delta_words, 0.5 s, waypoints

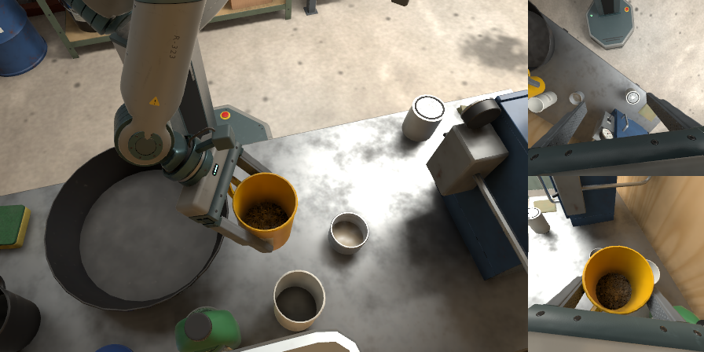R -3 596 241, 63 76 -15, -23 0 -97, 99. L 230 370 555, 0 100 0, 53 0 85, 128. Camera 1697, -2 88 47, 100 2 0

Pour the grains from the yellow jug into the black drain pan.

R left 128 down 21 away 62 ccw 20 close 10 L right 0 tipaway 0
